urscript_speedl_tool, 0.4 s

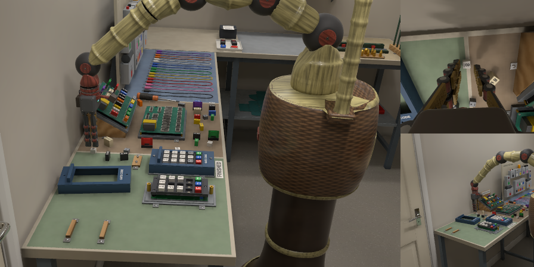R -349 742 1413, 0 100 0, 3 0 100, 27. Base. Camera 797, 2 44 90, 100 -5 0

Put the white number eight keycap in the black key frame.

speedl(in_tool([0.003, -0.002, 0.052, 0.00, 0.02, -0.02]), a=5)
rq_move(233)
set_base([0.000, 0.000, 0.000])
